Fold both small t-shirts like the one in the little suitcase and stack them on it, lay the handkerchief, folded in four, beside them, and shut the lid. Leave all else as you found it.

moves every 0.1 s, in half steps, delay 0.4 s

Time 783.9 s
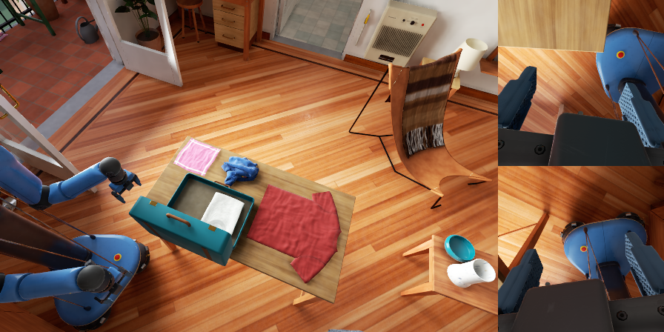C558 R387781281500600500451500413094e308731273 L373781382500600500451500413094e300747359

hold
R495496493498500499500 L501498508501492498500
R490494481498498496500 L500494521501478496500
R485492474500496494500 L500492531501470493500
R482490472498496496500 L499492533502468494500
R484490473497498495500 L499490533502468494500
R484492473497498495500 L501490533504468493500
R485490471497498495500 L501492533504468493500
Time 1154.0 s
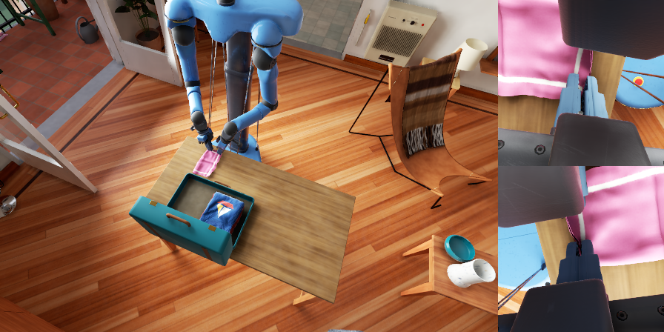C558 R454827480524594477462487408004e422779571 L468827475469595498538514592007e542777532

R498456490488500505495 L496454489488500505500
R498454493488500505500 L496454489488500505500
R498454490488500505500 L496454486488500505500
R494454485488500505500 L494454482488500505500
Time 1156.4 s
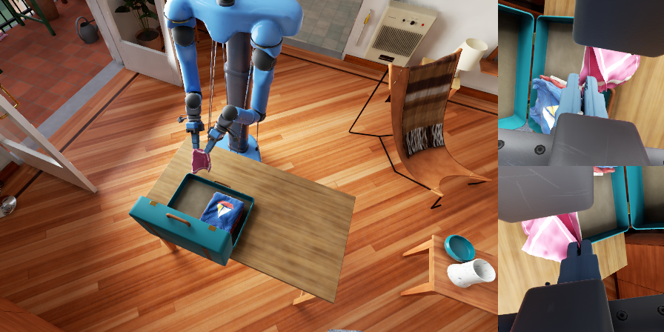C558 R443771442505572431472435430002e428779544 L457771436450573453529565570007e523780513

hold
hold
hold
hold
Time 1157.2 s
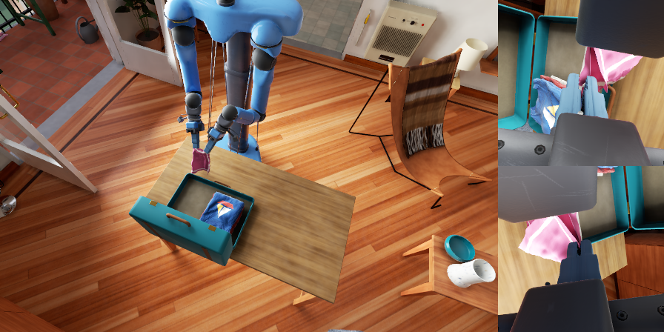C558 R443771442505572431472435430002e428779544 L457771437450573453529565570007e523780513

hold
hold
hold
hold
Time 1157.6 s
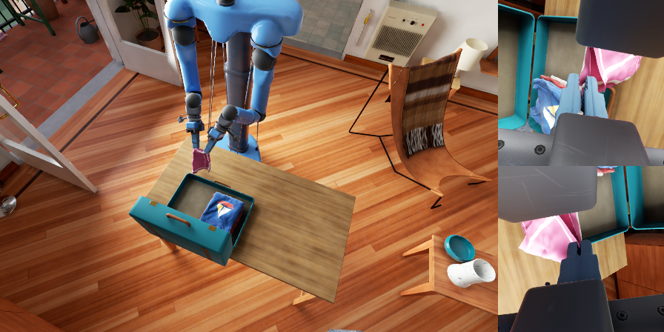C558 R443771442505572431472435430002e428779544 L457771436450573453529565570007e523780513

hold
hold
hold
hold
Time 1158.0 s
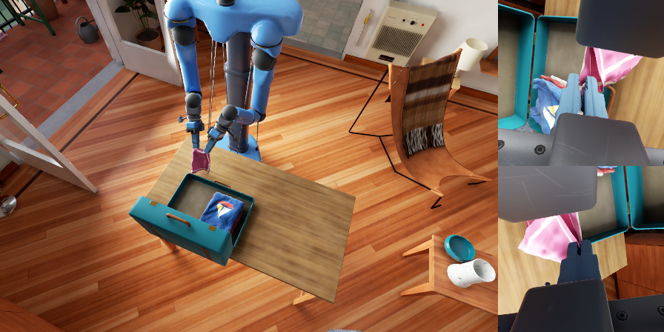C558 R443771442505572431472435430002e428779544 L457771437450573453529565570007e523780513

hold
hold
hold
hold
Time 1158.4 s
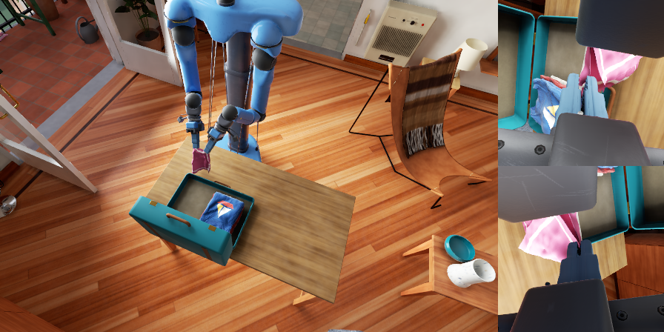C558 R443771442505572431472435430002e428779544 L457771436450573453529565570007e523780513

hold
hold
hold
hold
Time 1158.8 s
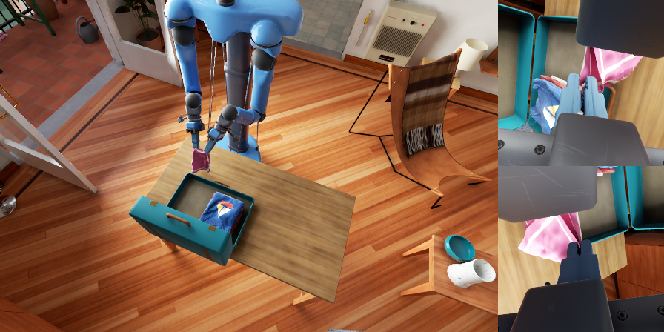C558 R443771442505572431472435430002e428779544 L457771436450573453529565570007e523780513

R499480489497504503500 L498486490497502503500
R497462476496506507500 L497472479498504506500
R495458472498506509500 L496466473499506507500
R496460471499506507500 L495468472498506509500
R495462469499506507500 L493472471498506509500
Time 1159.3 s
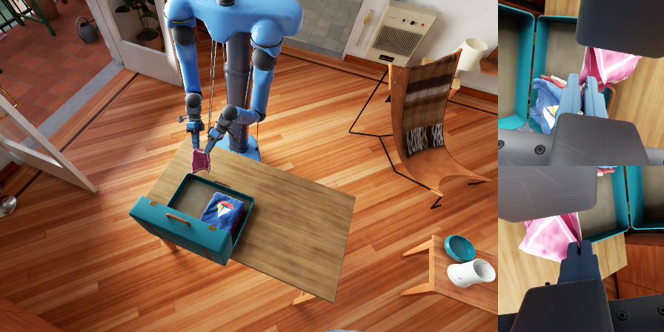C558 R443771442505572431472435430002e428779544 L457771436450573453529565570007e523780513

R494464466498506509500 L495476469499506507500
R494472461499506507500 L494482464500506506500
R493482455502506504500 L491488458502504504500
R492490451502504504500 L489496451502504504500
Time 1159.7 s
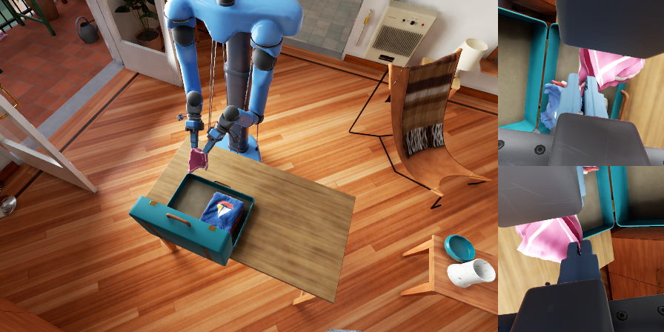C558 R442763437498571430472432432002e430777534 L456764431445569454528568568007e519779507

R491492448503504505500 L490500447503504505500
R490492447503504505500 L491500448503504505500
R490492447502504504500 L490500450502504504500
R491496448502506504500 L490502450502504504500
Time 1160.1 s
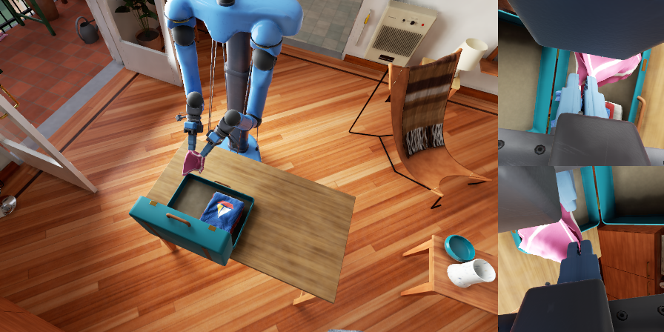C558 R441757428491571430472431433002e433773522 L454760423439566456528569567007e516778498

R490498450 L489504451503504503500
R490504453502502501500 L489508454503504503500
R489510454503502500500 L488514456503502500500
R488514456503502500500 L488516456503500500500
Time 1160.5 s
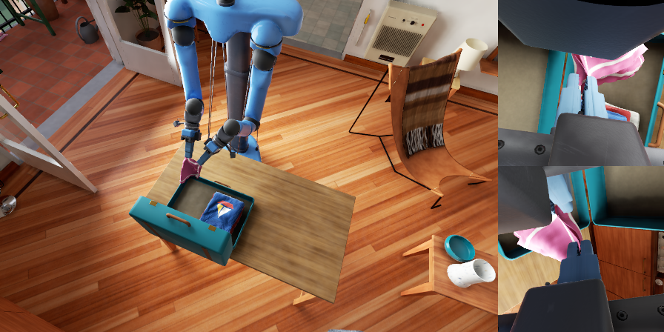C558 R439755416486572432473432432002e435768512 L452761411436565460527569567007e514775489

R488516458503500500500 L486518457503500500500
R488518458503500500500 L488520458503500500500
R488518458503502500500 L488518458503500500500
R488518458503502500500 L488518458503500500500
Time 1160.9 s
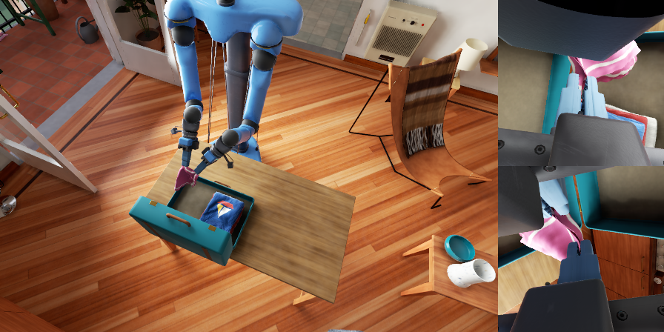C558 R436756405484574434472433432002e435763505 L449763401434565463528567568007e511772481

R488516461503500500500 L491518461503500500500
R494508476 L494510476
L498502493
R500498503
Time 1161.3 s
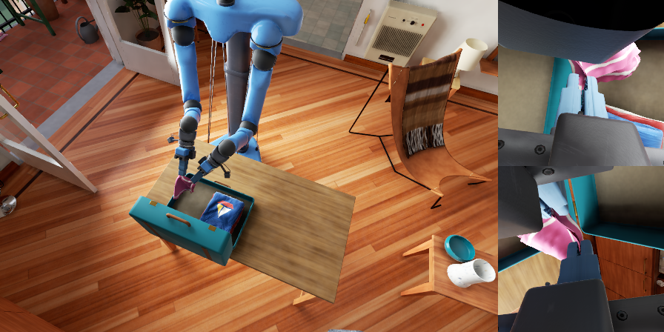C558 R433761395483575437471435430002e434759499 L446767391434566465529565570007e510769475

hold
hold
hold
hold
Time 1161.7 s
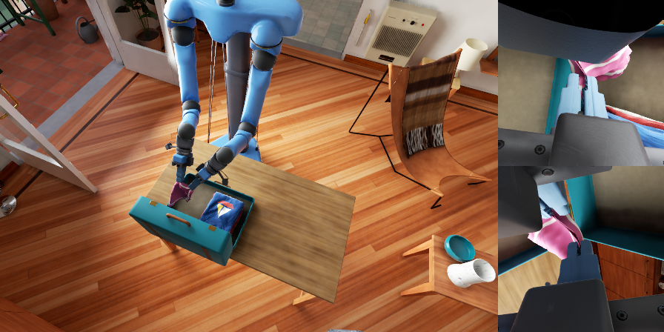C558 R432763389483576438471436429002e433756496 L445770385434567466529564571007e508767471

hold
hold
hold
hold
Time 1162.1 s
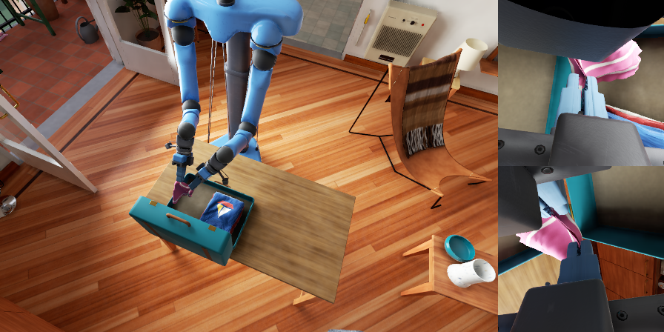C558 R432763390483576437471436429002e433756496 L445770385434567466529564571007e508767472

hold
hold
hold
hold
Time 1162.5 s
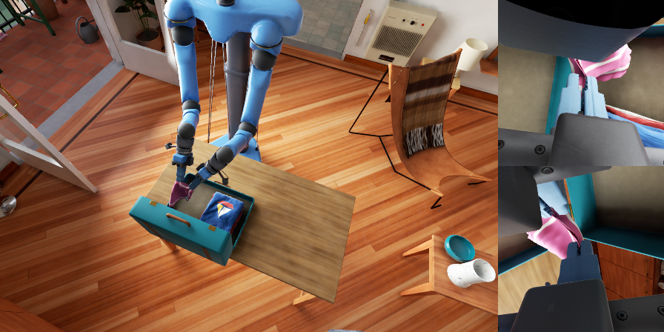C558 R432763390483576438471436429002e433756496 L445770385434567466529564571007e508767472

hold
hold
hold
hold
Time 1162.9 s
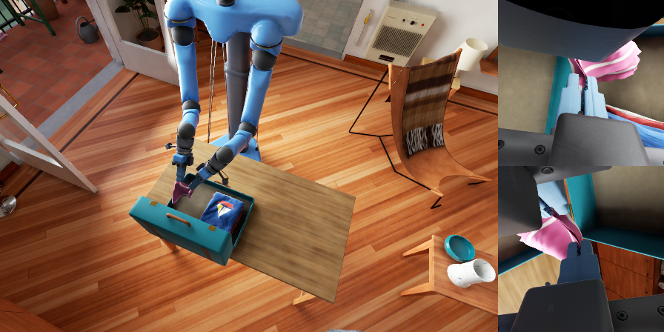C558 R432763390483576438471436429002e433756496 L445770385434567466529564571007e508767472

hold
hold
hold
hold
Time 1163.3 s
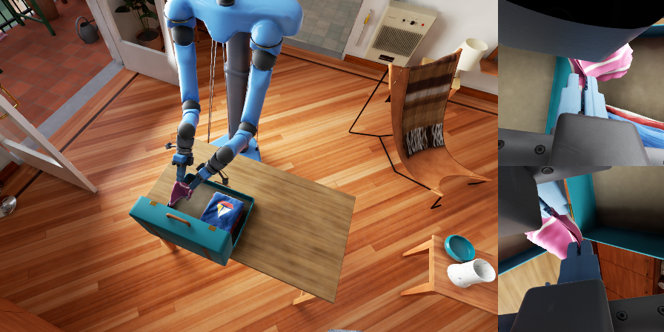C558 R432763390483576438471436429002e433756496 L445770385434567466529564571007e508767472

hold
hold
hold
hold
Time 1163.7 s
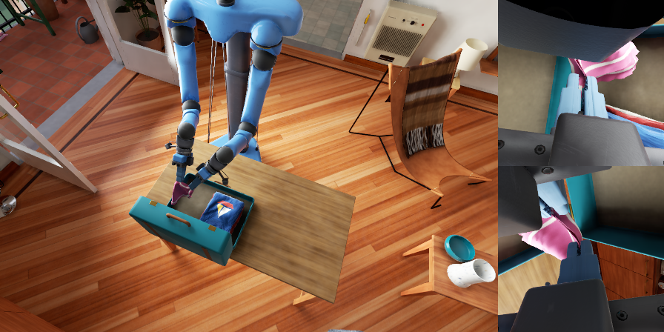C558 R432763390483576438471436429002e433756496 L445770385434567466529564571007e508767472

hold
hold
hold
hold
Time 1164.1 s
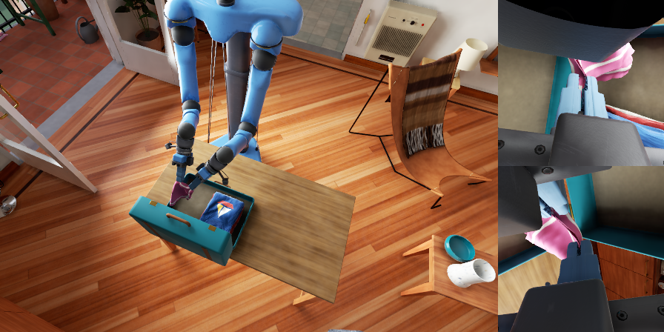C558 R432763390483576438471436429002e433756496 L445770385434567466529564571007e508767472

hold
hold
hold
hold
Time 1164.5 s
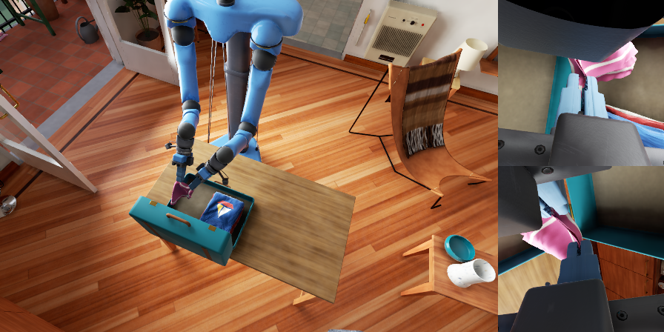C558 R432763390483576438471436429002e433756496 L445770385434567466529564571007e508767472

hold
hold
hold
hold
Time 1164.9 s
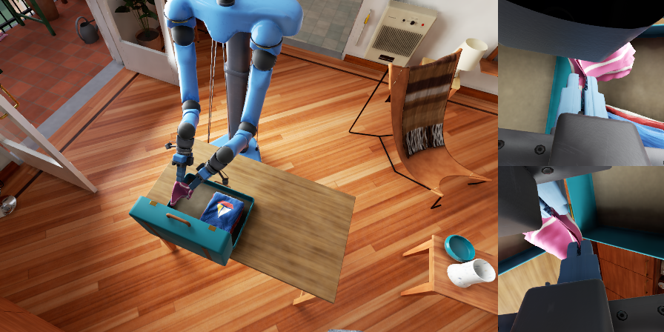C558 R432763390483576438471436429002e433756496 L445770385434567466529564571007e508767472

hold
hold
hold
hold
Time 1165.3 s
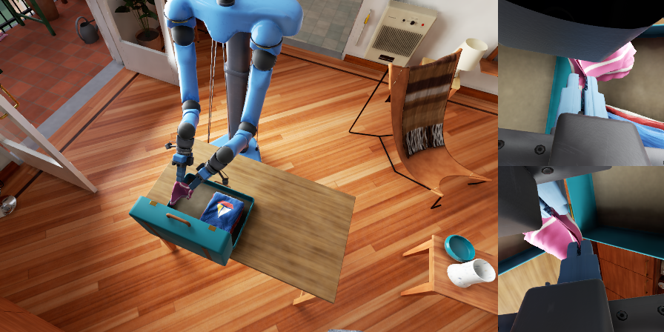C558 R432763390483576438471436429002e433756496 L445770385434567466529564571007e508767472

hold
hold
hold
hold
hold
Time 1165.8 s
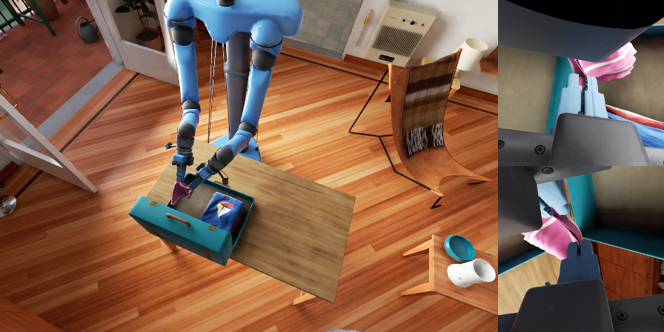C558 R432763390483576438471436429002e433756496 L445770385434567466529564571007e508767472

hold
R516506490 L516504490
R531510479 L531510479
R538510474 L535512474
R538512474 L538514474
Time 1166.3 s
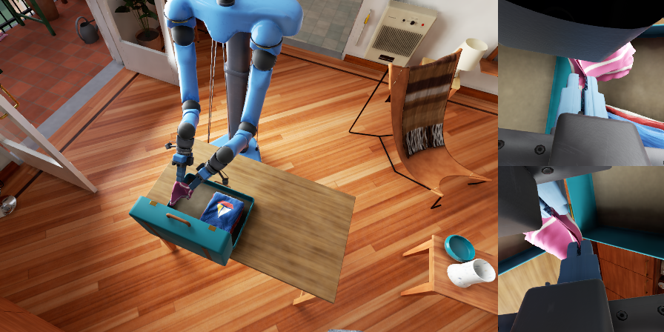C558 R432763390483576438471436429002e433756496 L445770385434567466529564571007e508767472

R536512476 L536512476
R535512477 L533512476
R531512479 L532514477
R527514481 L527514481
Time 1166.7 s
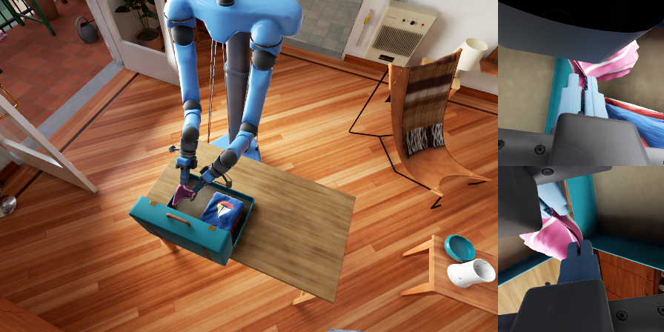C558 R437765386483576438471436429002e435754494 L450771382434567466529564571007e510767470

R520518486501500498500 L521518484501500498500
R515520489504500498500 L515522489504500498500
R508524496 L508522496504500498500
R502524501504500498500 L503522500504500498500
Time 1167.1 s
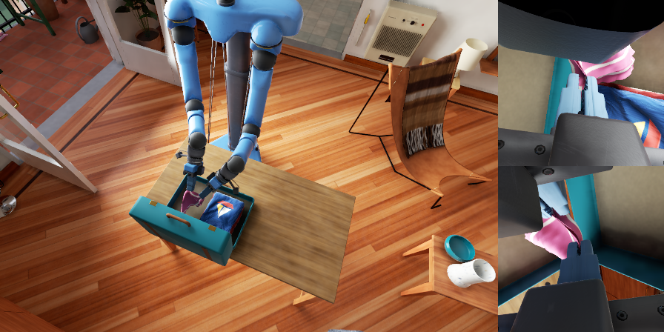C558 R445768380483576438471436429002e439750490 L457775376433567466529564571007e514766468

R496522505 L496522505504500498500
R491520508501498498500 L491520508503500497500
R485518511501498498500 L488516511
R484514513501500498500 L484512513501498498500
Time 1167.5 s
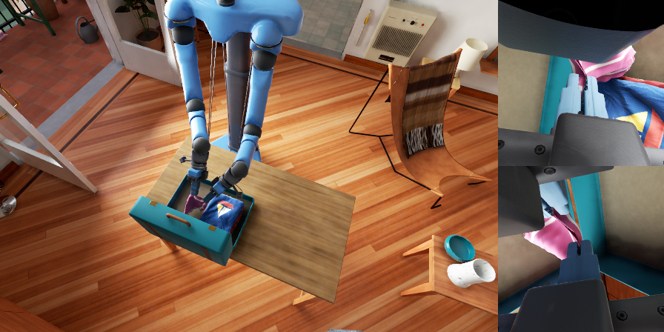C558 R448773378484578439470437428002e441748489 L461779373434568468529563572007e515765466

R483510514501500498500 L483508514501498498500
R481506516500498497500 L483504514500498497500
R481504516500498497500 L483502514500498497500
R481502516 L481500516
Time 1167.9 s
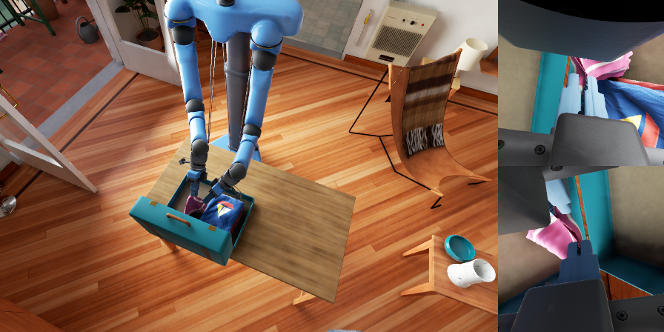C558 R446777379485579441470439426002e439750490 L459784375435570469531561573007e514766467

R479502516501498498500 L480498514500500497500
R480502514500498497500 L480498514500498497500
R481502516500498497500 L481498516500498497500
R480500517500498497500 L481498516
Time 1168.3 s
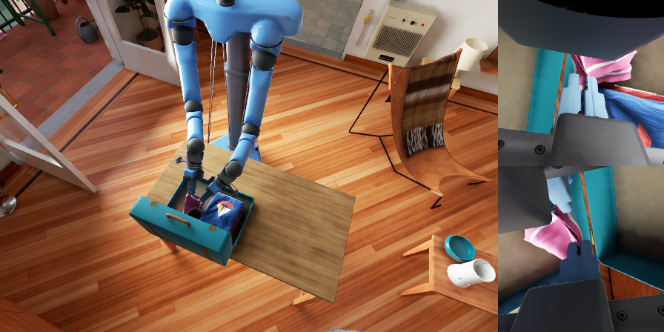C558 R443779382487579441470440426002e436754493 L456785378437571469530560574007e513767470

R481502516 L481500516501498498500
R483502514501500498500 L483500514501498498500
R488500508501500498500 L491498508
hold
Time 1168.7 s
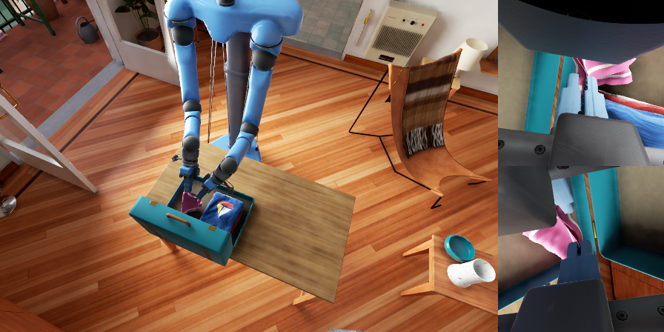C558 R438780386489580441470440426002e434757496 L451785381439572468531559574007e511768472

hold
hold
hold
hold
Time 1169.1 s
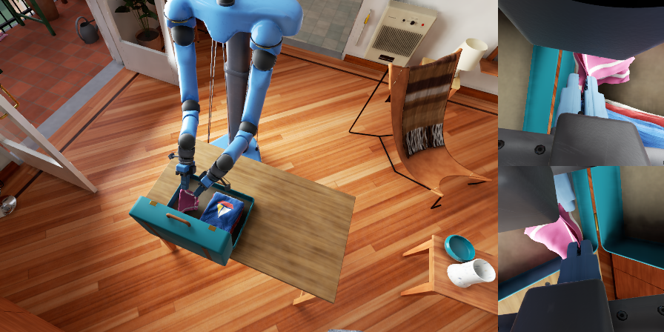C558 R434780389491580441469441425002e432759499 L448785384440573467531559575007e509768474

R502498501 L500498500
R507486495497502500500 L503486490494504500500
R513474488494506500500 L508476481492506501500
R516472484493508502500 L511474475492506504500
R515478482495508503500 L510476472492506504500
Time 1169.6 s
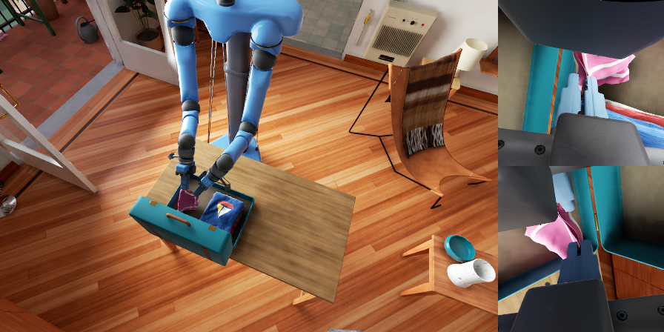C558 R435780389491580441469441425002e432759499 L448785384440573468531559575007e509768474

R514482478494506500500 L509482471492506504500
R511488475496504499500 L506490468492504501500
R509494474496504499500 L504494467493502499500
R509498474494502500500 L504500467494502500500
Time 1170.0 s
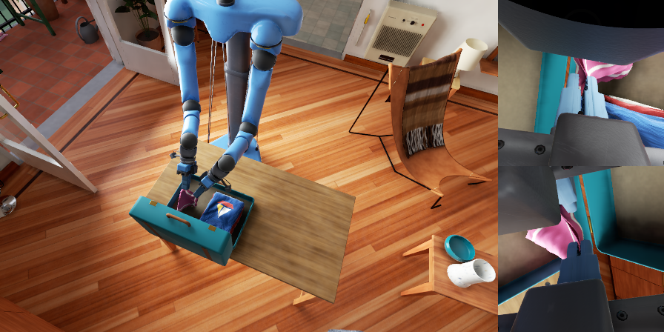C558 R437776386488578439467439428002e433757497 L449781380438570466532563571007e510767471

R510498472494502500500 L506500465493504502500
R510498472496504499500 L507500467493504499500
R510498472494504498500 L507498467493502499500
R510498472496502499500 L504498467493502502500
